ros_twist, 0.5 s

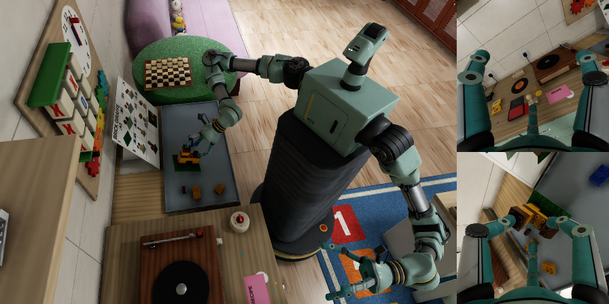R 473 -340 170, 63 -24 -74, -69 25 -68, 57, tips 0 -41 147, 29 17 146, -30 17 146. L 449 379 348, 84 -53 -7, -53 -85 3, 142, tips 0 82 147, 71 -41 147, -71 -41 147. Base. Camera 802 335 1138, -36 -47 -80, -82 57 3

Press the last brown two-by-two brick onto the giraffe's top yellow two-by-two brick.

right_twist: {linear: {x: -0.039, y: 0.140, z: -0.033}, angular: {x: 0.01, y: -0.01, z: 0.62}}
right_gripper: {position: 0.053}
right_thumb: {thumb_x: 0.000, thumb_y: 0.010, thumb_z: 0.000}
right_index: {index_x: 0.000, index_y: 0.000, index_z: 0.000}
right_middle: {middle_x: 0.000, middle_y: 0.000, middle_z: 0.000}
left_twist: {linear: {x: 0.000, y: 0.000, z: 0.000}, angular: {x: 0.00, y: 0.00, z: 0.00}}
left_gripper: {position: 0.142}
left_thumb: {thumb_x: 0.000, thumb_y: 0.000, thumb_z: 0.000}
left_index: {index_x: 0.000, index_y: 0.000, index_z: 0.000}
left_middle: {middle_x: 0.000, middle_y: 0.000, middle_z: 0.000}
cmd_vel: {linear: {x: 0.000, y: 0.000}, angular: {z: 0.000}}
